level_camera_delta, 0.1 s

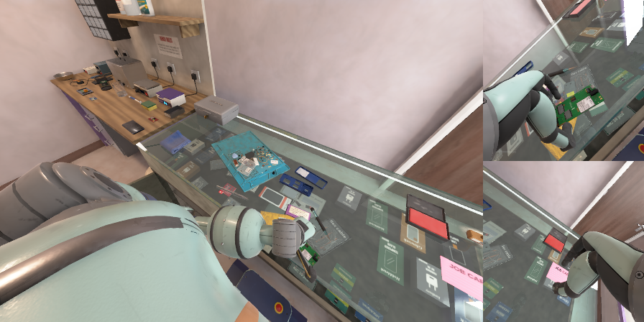R 499 352 29, -1 100 -1, 61 1 80, 22, tips 15 21 124, 15 73 126, 6 43 74, -10 40 66. L 179 565 175, -1 100 -1, -79 -1 -62, 32, tips 16 -14 109, 16 -80 110, 7 -43 74, -10 -40 66. Camera 566, -1 72 69, 100 1 0

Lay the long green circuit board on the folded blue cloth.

R500500500500500500499t500500500i500499500m500500500r500499500 L500506500500500500499t500500500i500501499m500500500r500500500
